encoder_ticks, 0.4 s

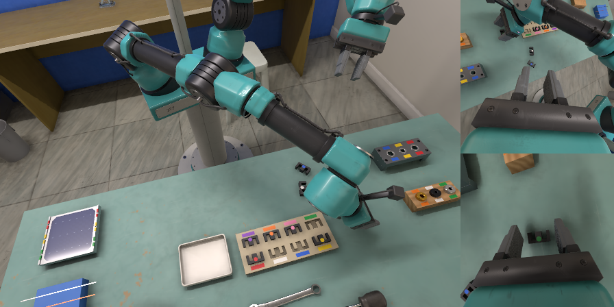R joints -20 84 28 17 50 118, 855 150 36, 22 62 -75, 94 -34 0, 58. L joints 9 19 116 -130 -31 -94, 623 214 290, 43 -60 -67, -68 -71 19, 28. Camera 953 -221 663, -56 20 -80, 45 89 -9
1820,3001,2372,2245,2615,3393,58,2153,2264,3366,573,1695,978,28

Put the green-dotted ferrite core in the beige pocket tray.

1821,3005,2371,2247,2612,3391,48,2153,2264,3366,573,1695,979,28
